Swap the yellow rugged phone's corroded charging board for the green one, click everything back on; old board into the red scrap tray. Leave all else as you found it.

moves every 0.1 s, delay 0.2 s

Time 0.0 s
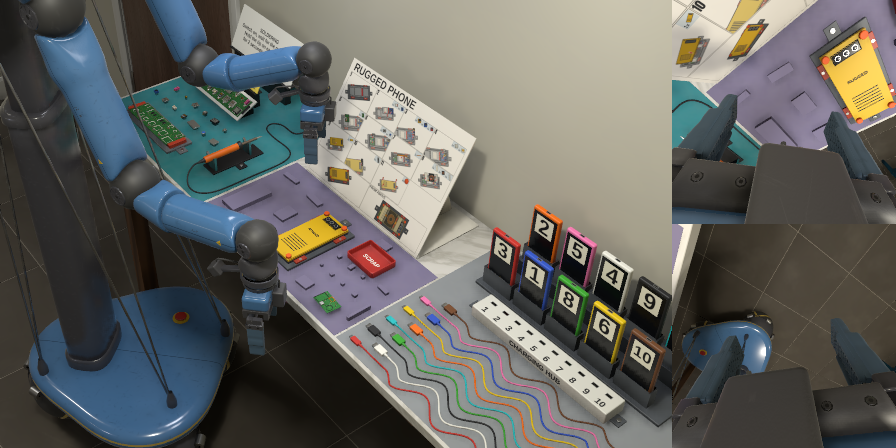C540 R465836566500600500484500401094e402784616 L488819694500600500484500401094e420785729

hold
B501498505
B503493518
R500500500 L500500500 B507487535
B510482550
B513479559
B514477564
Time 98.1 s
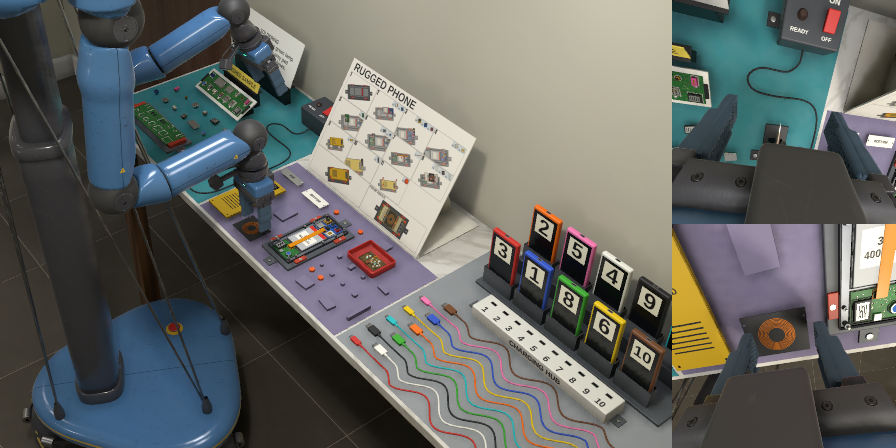C540 R453852668500600500560500420068e390791619 L459820762532594512561489421094e369791730

hold
R500500500
hold
R500500500
R500504500
R500507500
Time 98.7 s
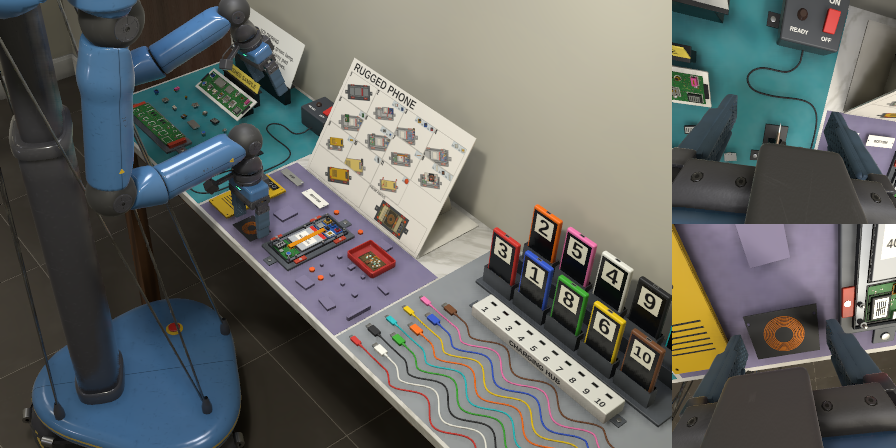C540 R451854669500600500560500420085e389791618 L459820762532594512561489421094e369791730

R501507500
R501505500
R500503500
hold
hold
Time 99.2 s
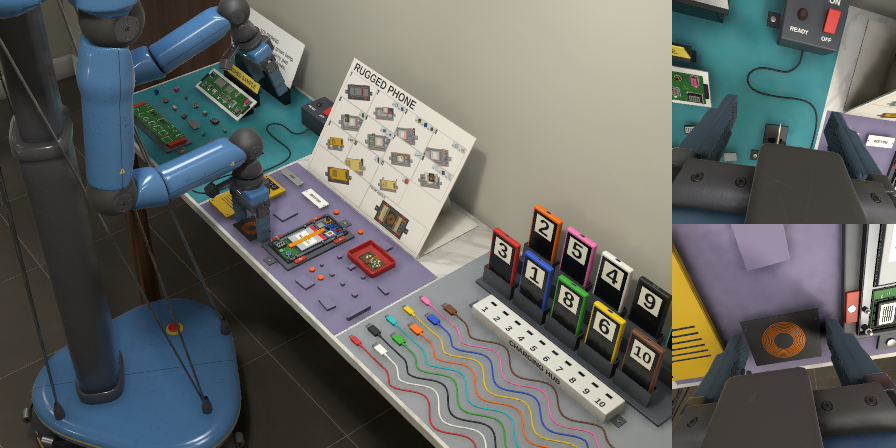C540 R451857669500600500560500420085e389791618 L459820762532594512561489421094e369791730

hold
hold
hold
R499499500
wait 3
R500500500500499500460
R500500500500499500460
R500500500500500500460
hold
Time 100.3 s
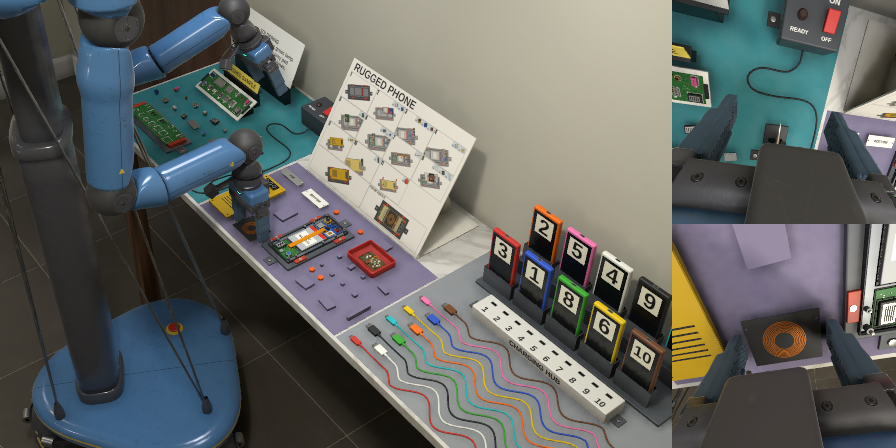C540 R451858669500600500561500421085e389791618 L459820762532594512561489421094e369791730

R500499500500500500460
R500499500500500500490
R501494499500500500490
R502485499500500500490
R512481496
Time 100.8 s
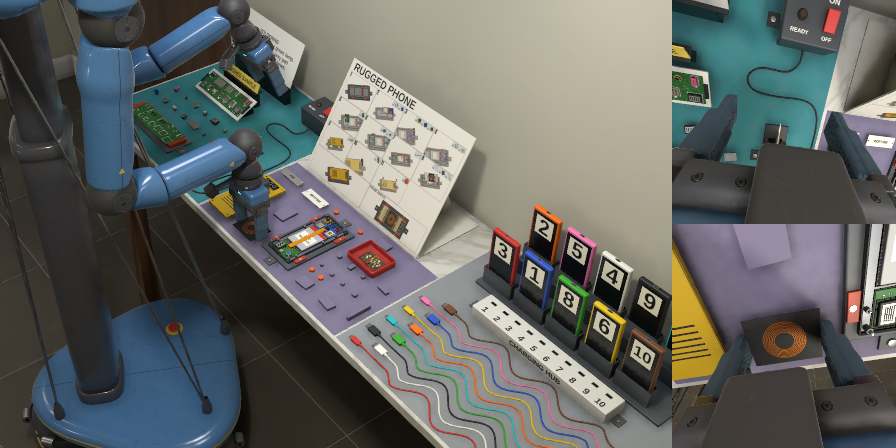C540 R451857669500600500561500421074e389791618 L459820762532594512561489421094e369791730

R529483491
R542489487
R548496485
R547500485500500500500
R543502486
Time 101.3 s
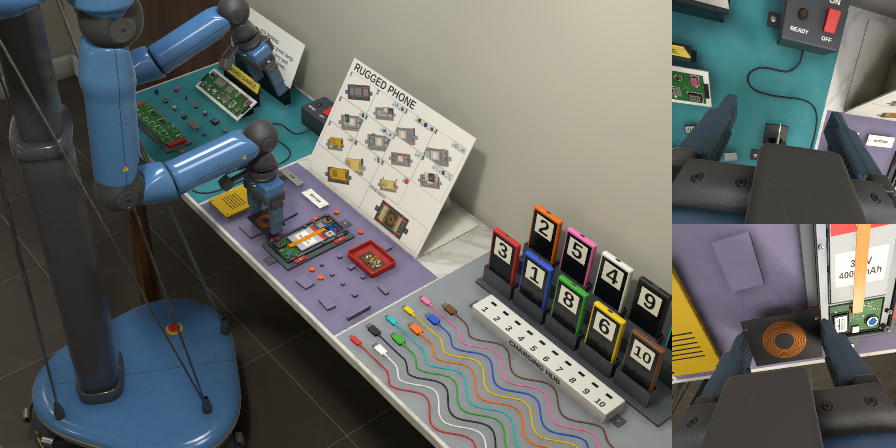C540 R462850665500600500561500421074e394792624 L458820762532594512561489421094e369791730

R533505489
R520510493
R509510497
hold
hold
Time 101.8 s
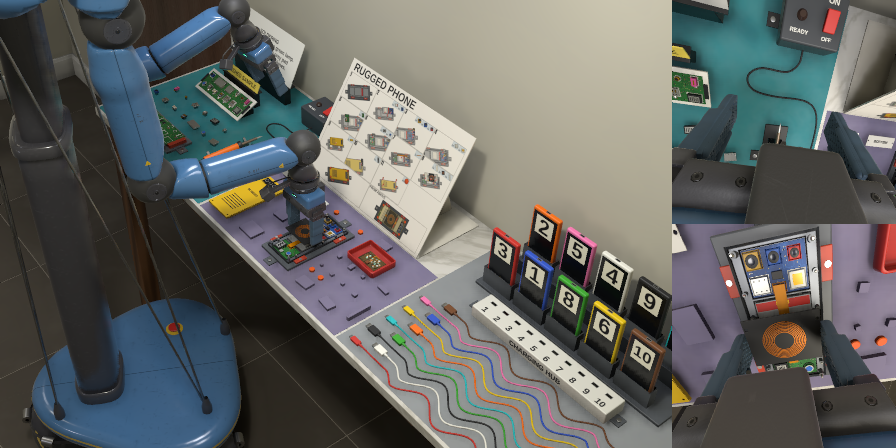C540 R483852658500600500561500421074e408792630 L459820762532594512561489421094e369791730

hold
hold
R500501500
R500503500
R500506500
